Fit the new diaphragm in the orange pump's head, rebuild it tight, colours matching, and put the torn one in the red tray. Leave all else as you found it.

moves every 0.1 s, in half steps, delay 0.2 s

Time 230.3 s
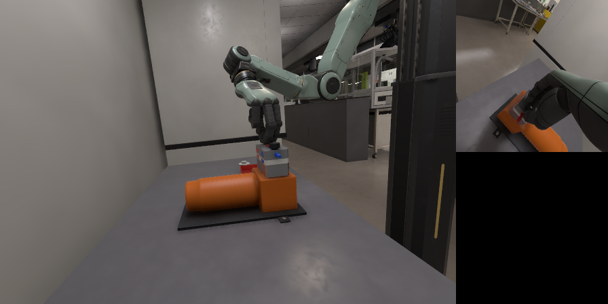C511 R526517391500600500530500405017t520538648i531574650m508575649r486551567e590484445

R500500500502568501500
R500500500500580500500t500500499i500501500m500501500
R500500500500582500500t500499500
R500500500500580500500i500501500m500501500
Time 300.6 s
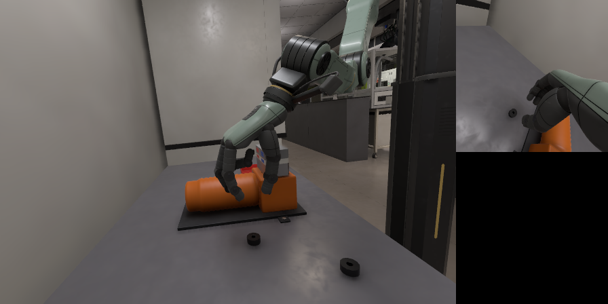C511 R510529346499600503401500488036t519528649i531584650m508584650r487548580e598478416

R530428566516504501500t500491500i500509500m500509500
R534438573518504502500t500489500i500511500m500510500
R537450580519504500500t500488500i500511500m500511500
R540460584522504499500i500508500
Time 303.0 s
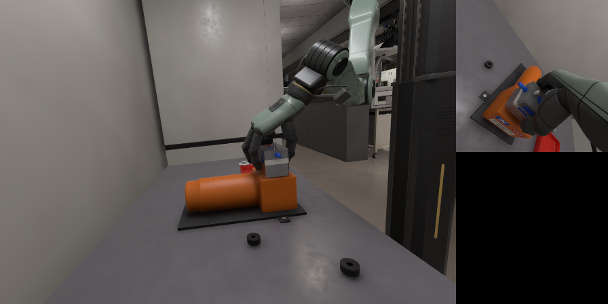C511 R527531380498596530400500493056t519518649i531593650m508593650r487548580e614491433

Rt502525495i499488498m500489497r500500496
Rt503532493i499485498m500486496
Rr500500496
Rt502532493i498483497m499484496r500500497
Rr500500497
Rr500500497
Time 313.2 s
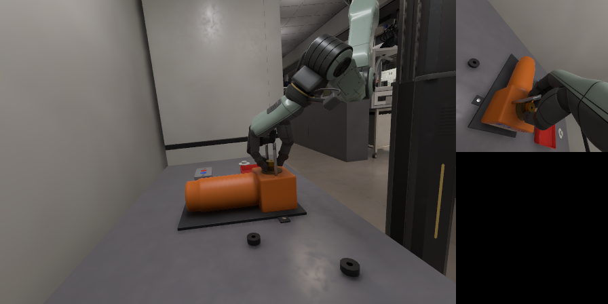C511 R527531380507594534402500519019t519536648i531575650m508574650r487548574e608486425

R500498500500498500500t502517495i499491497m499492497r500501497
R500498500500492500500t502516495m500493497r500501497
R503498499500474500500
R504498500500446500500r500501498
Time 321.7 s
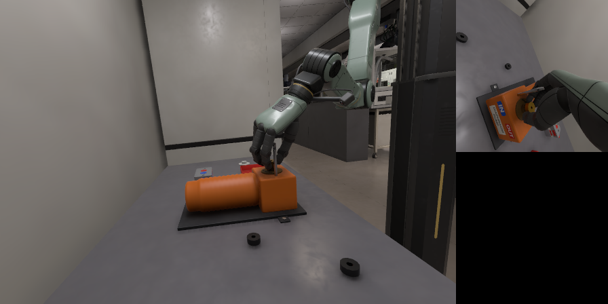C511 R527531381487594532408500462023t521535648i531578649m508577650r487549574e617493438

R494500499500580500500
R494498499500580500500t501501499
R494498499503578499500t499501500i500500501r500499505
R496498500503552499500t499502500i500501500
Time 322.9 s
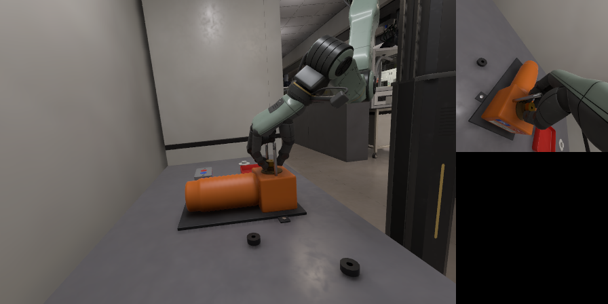C511 R527531380498594535400501491019t521538648i531576649m508575649r487549574e615491434

R502500504500430500500
R502498504500442500500t499523492r500501497
R501498503497468501500
hold
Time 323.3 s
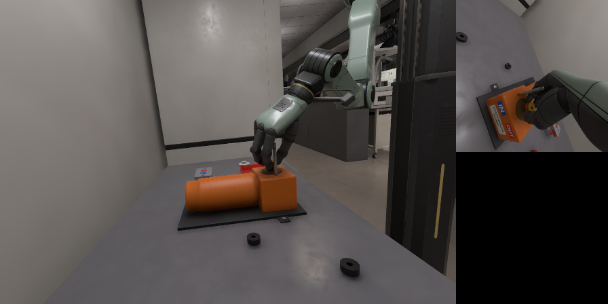C511 R527531381480594529420501441019t521538648i531576649m508575649r487550570e621495445

R500498500500498500500t499522493i498490497r500501499
hold
hold
Rt499515495i499493498m500493497
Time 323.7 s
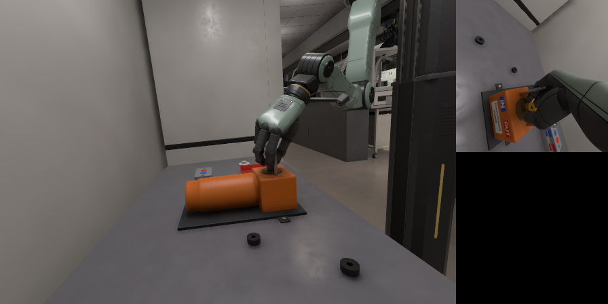C511 R527531381478594527425501434019t521537648i531576649m508575649r487551568e622495445

R499500502499506502500t500504499i500498499m500498499
R498500499499528502500t500499500i500501500m500501500
R497500498500552500500
R495500497500566500500i500501500m500501500
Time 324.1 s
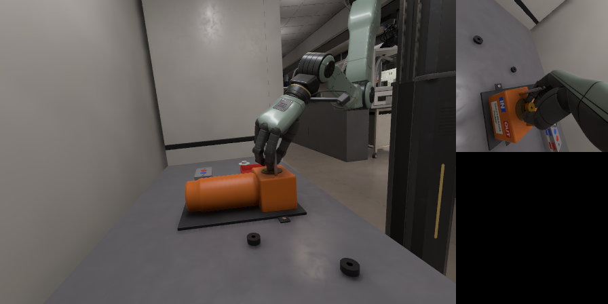C511 R527531381480594528419500441021t521536649i531577649m508576650r487551568e621495444

R495500497500572500500t500499500i500501500
R495500497500576500500
R494498499502580501500
R494498499503580499500t501501500
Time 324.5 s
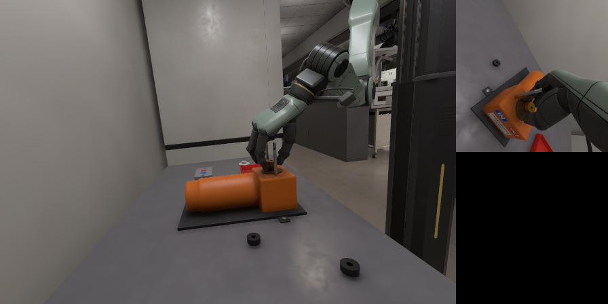C511 R527531381497594534400500492024t520534649i531578650m508577650r487551568e614490432

R494500499501580498500i500499500
R494498501501566498500t499500500i500498500m500497500r500497512
R496498502500532500500i500496500m500496500
R500500500500490500500
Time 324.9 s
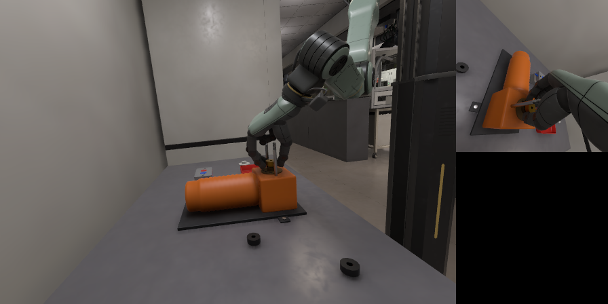C511 R527531380516594530412500547024t521534649i531577650m508577650r487550570e602480418

R506500499501450498500t500510498m500498499r500500502
R509500501500426500500t501520495i499495498m500494497r500500497
R509500501500420500500t502527492i498491497m499490495
R506500501500420500500t502524492i498490496r500500496
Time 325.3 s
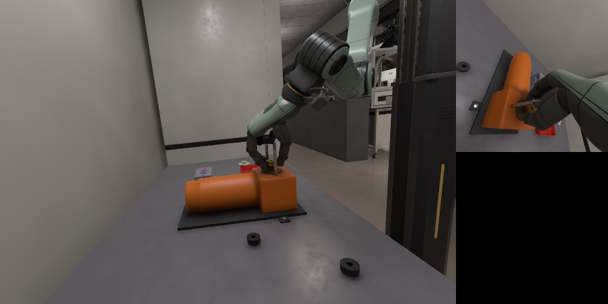C511 R527531380507594534402501520020t520536649i531575650m508575650r487548578e608486424

R503500502500420500500t501523492i498488496m499487495r500500497
R504498505497422501500m500488495r500500497
R502498504497428501500t501522493r500500497
R502500504499436502500t500519494i498490497m500490496
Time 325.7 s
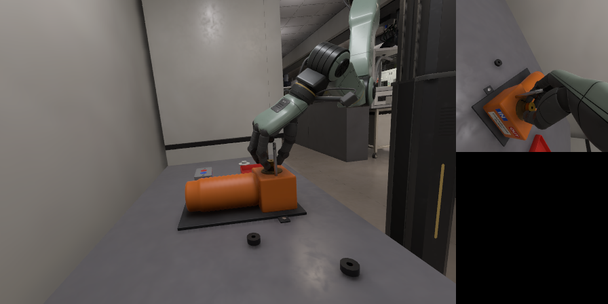C511 R527531380487594532408501460019t521538648i531575649m507575650r487548574e618493439

R501498503499458502500t500508498i499496499m500496499r500501500
R499498502498488499500t500500499i500501500m499500500r500500502
R497500501498520499500t500499500
R497500498500548500500m500501500
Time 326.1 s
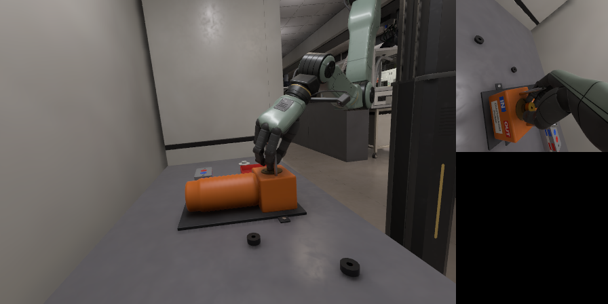C511 R527531381478594527424501435021t521536649i531576650m507576650r487549573e622495445

R495500497500564500500t499500500i500501500m500501500
R495500497500572500500t500500499m500501500
R495500497500576500500t501500500
R493498496502580501500
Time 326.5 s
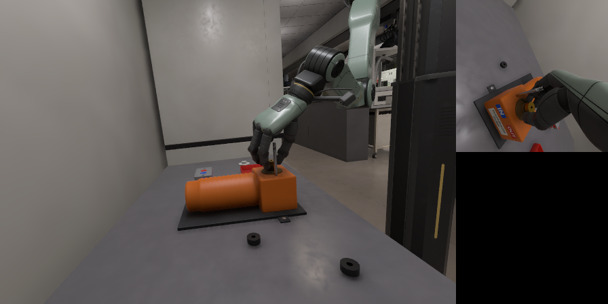C511 R527531381492594533404501474024t520535649i531578650m507577650r487548574e617492437

R494498499502582501500
R494498499501582498500i500499500
R494500501501570498500t499500500m501497500r500500506
R496498502501538498500i500496501
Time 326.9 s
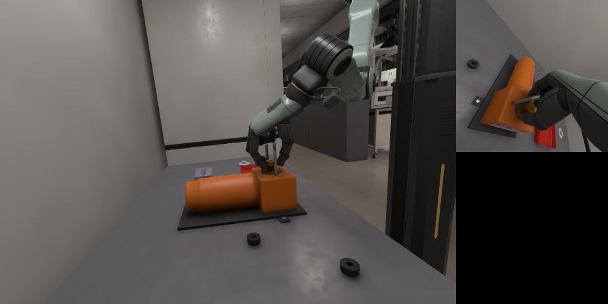C511 R527531380512594532406500535024t521534649i531578650m507577650r487548574e605483421

R500498500500500500500t499501500i500499501m501499500
R504500500500458500500t500512497i499497499m500496498r500500499
R507500500500428500500t501521494i498494497m500492496r500500496
R507500500500418500500t501523492i498491496m500490495
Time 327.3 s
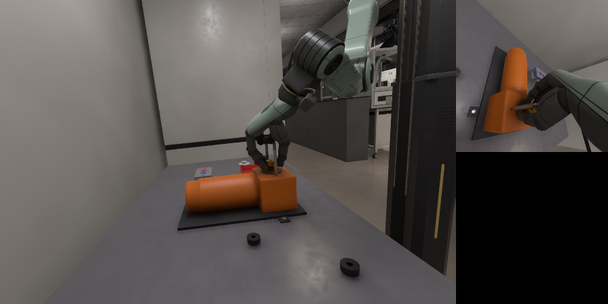C511 R527531380513594532407500537022t520535649i531576650m508576650r487548580e604482420

R506498501500418500500t501523493i499489497m500489495r500500496
R505498503500420500500t501522493i499489497m499488495r500500497
R505498503499424502500r500500497
R505498503497430501500r500501497
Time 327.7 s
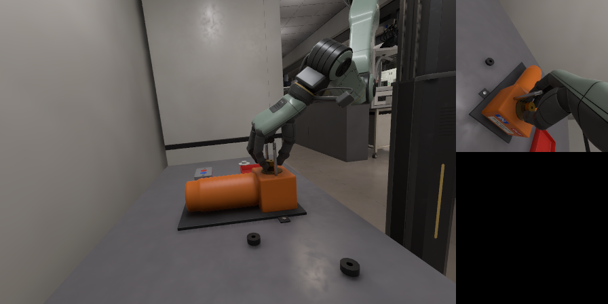C511 R527531380493594534403501477019t521537648i531576650m508575650r487548574e616492435

R502498504498432499500t500521493i498490496m500490495r500501497
R501498503500452500500t500510497i499495498m500495498r500500499
Rt500499500i501500500m501500500r500499502
R498498499497514501500i500500501m500501500
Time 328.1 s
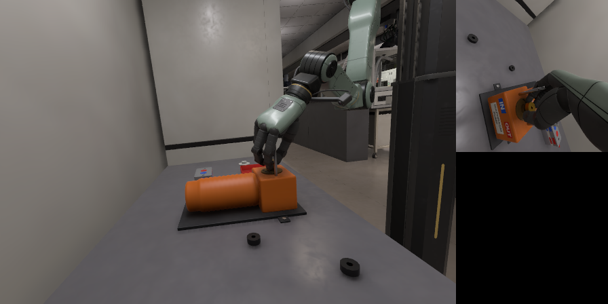C511 R527531381478594527424501435019t522537648i531576649m508575650r487549571e621495445

R497498498498544499500i500501500
R497500498500562500500t499500500m499501500
R496502495500572500500
R495500497500576500500i500501500m500501500
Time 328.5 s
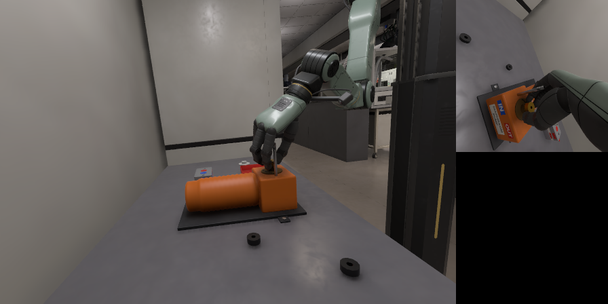C511 R527531381486594531409500458023t521535649i531578650m508576650r487548573e619494440

R494500499503580499500t501500499
R494500499503582499500t501501499i500500501
R494498499500582500500i500499500
R494498501500576500500t499499500m501498500r500500506
